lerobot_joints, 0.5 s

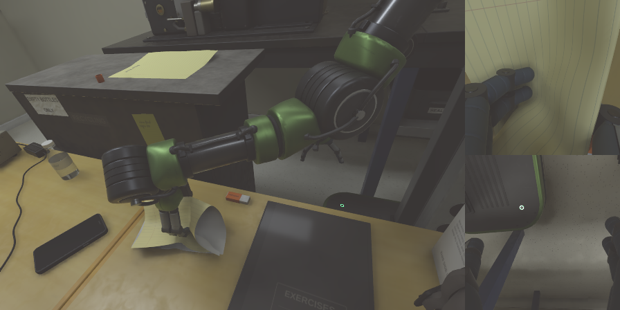R joints -30 0 66 21 -107 33, 274 -68 587, -11 -8 -99, 99 -5 -10, 126, tips 0 -75 146, 12 74 147, -12 74 147. L joints 37 29 60 38 -106 69, 540 484 778, 1 -2 -100, 19 -98 2, 19, tips 0 19 145, 12 -17 145, -12 -18 146. Torso joints 611. Camera 251 729 1219, 38 -70 -60, -91 -38 -13
{"right_j1.pos": -29.9, "right_j2.pos": -0.4, "right_j3.pos": 66.1, "right_j4.pos": 20.6, "right_j5.pos": -106.9, "right_j6.pos": 32.9, "right_grip.pos": 100, "right_thumb_x.pos": 0.0, "right_thumb_y.pos": -74.8, "right_thumb_z.pos": 145.6, "right_index_x.pos": 11.5, "right_index_y.pos": 73.6, "right_index_z.pos": 146.7, "right_middle_x.pos": -11.5, "right_middle_y.pos": 73.6, "right_middle_z.pos": 146.7, "left_j1.pos": 37.1, "left_j2.pos": 28.9, "left_j3.pos": 60.5, "left_j4.pos": 38.1, "left_j5.pos": -106.1, "left_j6.pos": 69.2, "left_grip.pos": 15, "left_thumb_x.pos": 0.0, "left_thumb_y.pos": 19.0, "left_thumb_z.pos": 144.8, "left_index_x.pos": 11.5, "left_index_y.pos": -17.1, "left_index_z.pos": 145.2, "left_middle_x.pos": -11.5, "left_middle_y.pos": -18.0, "left_middle_z.pos": 145.8, "t1.pos": 610.8}

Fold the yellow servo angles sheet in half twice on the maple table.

{"right_j1.pos": -29.9, "right_j2.pos": -0.4, "right_j3.pos": 66.0, "right_j4.pos": 20.6, "right_j5.pos": -107.0, "right_j6.pos": 32.9, "right_grip.pos": 100, "right_thumb_x.pos": 0.0, "right_thumb_y.pos": -74.8, "right_thumb_z.pos": 145.6, "right_index_x.pos": 11.5, "right_index_y.pos": 73.6, "right_index_z.pos": 146.8, "right_middle_x.pos": -11.5, "right_middle_y.pos": 73.6, "right_middle_z.pos": 146.8, "left_j1.pos": 36.3, "left_j2.pos": 28.1, "left_j3.pos": 61.5, "left_j4.pos": 38.5, "left_j5.pos": -105.8, "left_j6.pos": 70.1, "left_grip.pos": 43, "left_thumb_x.pos": 0.0, "left_thumb_y.pos": 34.9, "left_thumb_z.pos": 145.3, "left_index_x.pos": 11.5, "left_index_y.pos": -40.5, "left_index_z.pos": 146.3, "left_middle_x.pos": -11.5, "left_middle_y.pos": -38.9, "left_middle_z.pos": 146.3, "t1.pos": 610.7}
